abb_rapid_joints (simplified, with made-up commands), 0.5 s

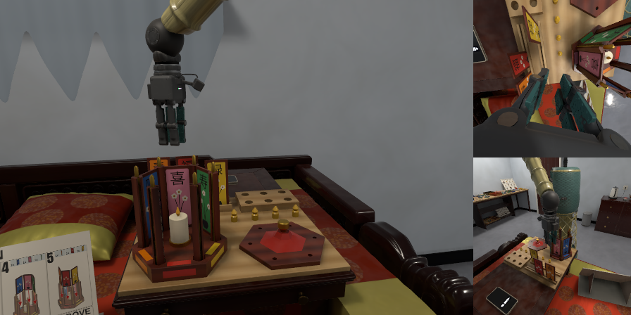R joints 126 6 26 79 -30 -55 -12, 874 -72 463, 0 0 -100, -67 74 0, 24. Torso joints 667. Base. Camera 166 191 599, 82 -52 -25, -54 -84 -1
MoveAbsJ [126.1,6.0,26.0,78.9,-30.2,-55.3,-12.0], v10, fine, tool0;
g_MoveTo 24.0;
Set_torso [667.0];
Set_base [0.0,0.0,0.0];

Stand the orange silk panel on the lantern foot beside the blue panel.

MoveAbsJ [114.7,5.3,31.7,59.7,-34.8,-63.7,-35.3], v200, fine, tool0;
Set_base [0.1,0.0,0.0];
